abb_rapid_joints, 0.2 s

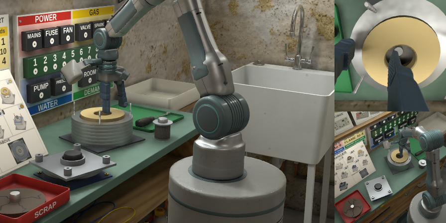R joints 23 22 108 0 51 0, 496 -194 108, 0 0 -100, 38 93 0, 64. Torso joints 75. Base. Camera -357 1470 632, 34 -90 -27, -93 -36 4
MoveAbsJ [22.6,21.5,107.7,-0.3,50.6,-0.1], vmax, fine, tool0;
g_MoveTo 63.6;
Set_torso [75.2];
Set_base [0.0,0.0,0.0];

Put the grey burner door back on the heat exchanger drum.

MoveAbsJ [22.2,18.0,105.0,0.3,56.8,-0.1], vmax, fine, tool0;
g_MoveTo 87.6;
